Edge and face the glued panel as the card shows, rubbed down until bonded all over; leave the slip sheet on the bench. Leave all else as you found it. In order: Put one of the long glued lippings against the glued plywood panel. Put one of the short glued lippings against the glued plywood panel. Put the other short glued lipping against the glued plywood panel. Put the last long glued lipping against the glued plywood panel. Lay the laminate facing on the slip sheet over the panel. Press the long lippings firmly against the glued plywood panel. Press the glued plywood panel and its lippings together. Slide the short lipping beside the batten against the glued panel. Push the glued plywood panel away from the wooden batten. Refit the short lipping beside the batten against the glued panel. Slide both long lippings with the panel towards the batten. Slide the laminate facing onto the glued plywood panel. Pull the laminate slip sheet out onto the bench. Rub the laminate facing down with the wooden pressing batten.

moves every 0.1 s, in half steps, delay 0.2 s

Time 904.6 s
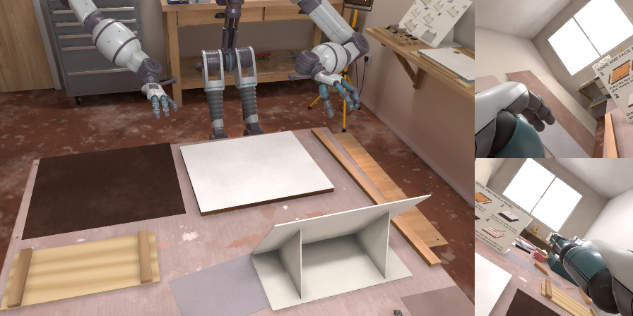C535 R434690572513583445520444420035t572628592i537677619m506689625e338595669 L599678586535577447457564564099t521502653i530382655m506383655e641668723

hold
hold
hold
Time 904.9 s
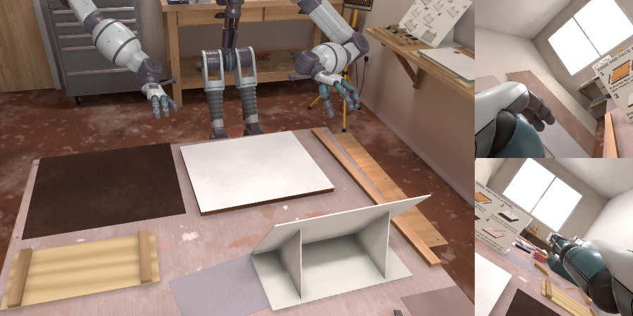C535 R434690572513583445520444420035t572628592i537677619m506689625e338595669 L599678586535577447457564564099t521502653i530382655m506383655e641668723

done
